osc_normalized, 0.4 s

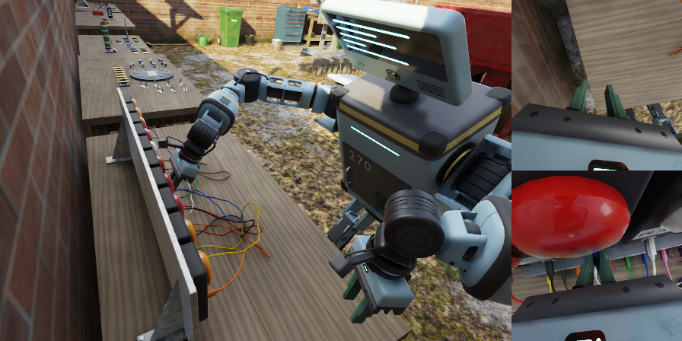R 668 -263 134, 55 0 -83, 0 -100 0, 12. L 464 291 228, 8 -3 -100, -42 -91 -1, 32. Base. Camera 779 421 686, -43 -70 -57, -88 47 9

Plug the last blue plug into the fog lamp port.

[-0.100, -0.003, -0.001, 0.000, 0.000, 0.000, 0.99, 0.000, 0.000, 0.000, 0.000, 0.000, 0.000, 0.42, 0.002, 0.000, 0.001]
